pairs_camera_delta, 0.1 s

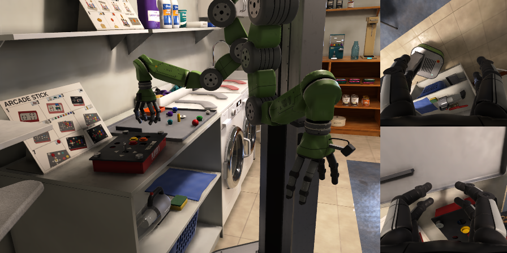R -195 -29 1461, 4 96 28, 81 13 -57, 44, tips 18 -30 146, 18 30 147, -18 31 147, -18 -30 147. L 317 155 815, 5 95 29, -79 22 -58, 126, tips 18 74 147, 18 -74 147, -18 -74 147, -18 74 147. Base. Camera 477, -5 -96 -29

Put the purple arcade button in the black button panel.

R: position x=+11 y=-17 z=+63 rotation rx=+0.9 ry=+1.1 rz=+0.0 grip=+1 thumb thumb_x=+0 thumb_y=+0 thumb_z=+0 index index_x=+0 index_y=+0 index_z=+0 middle middle_x=+0 middle_y=+0 middle_z=+0 | L: position x=+0 y=+0 z=+0 | base forward=+0 left=+0 turn_left=+0.0
